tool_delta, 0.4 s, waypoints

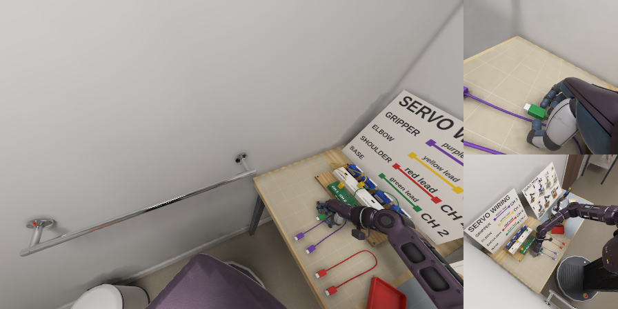R 319 612 208, -27 96 -9, -31 0 95, 11, tips 14 22 91, 15 57 92, 5 36 62, -8 34 55, -18 33 50. Base. Camera 1431, 0 78 63, 100 0 0

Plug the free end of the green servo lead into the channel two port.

R500500500500500499491t500505500i501490499m500500500r500500500l500500499
